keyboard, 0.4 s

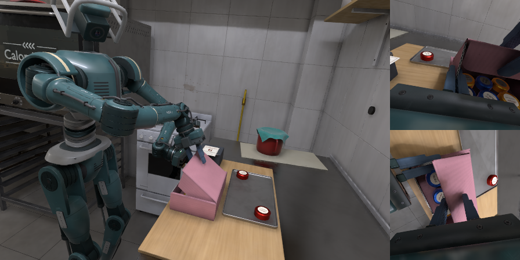R 52 386 804, 45 88 -15, 84 -48 -26, 33. L 74 433 881, 95 11 -29, -29 2 -96, 2. Base. Camera 529, 3 31 95, 100 -10 0

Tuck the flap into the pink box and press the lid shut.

R> a8 r1 w3 z15
